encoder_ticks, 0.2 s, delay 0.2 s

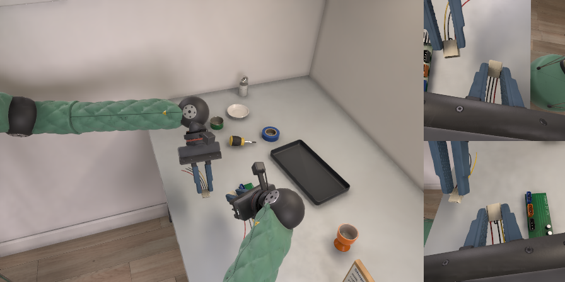R joints 0 32 2 104 -101 79 -64, 666 -346 79, 26 74 -62, 94 -34 0, 22. L joints 42 5 -61 82 -101 83 -70, 634 -267 85, -44 -52 -73, -77 64 0, 20. Torso joints 799. Camera 168 -634 804, 59 44 -68, 60 -80 1
2053,2412,2066,3232,898,2943,1325,22,2524,2110,1351,2980,898,2994,1250,20,799

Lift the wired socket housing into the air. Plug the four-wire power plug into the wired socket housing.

2012,2408,2097,3303,868,2913,1401,0,2536,2096,1375,2961,874,2955,1326,0,799
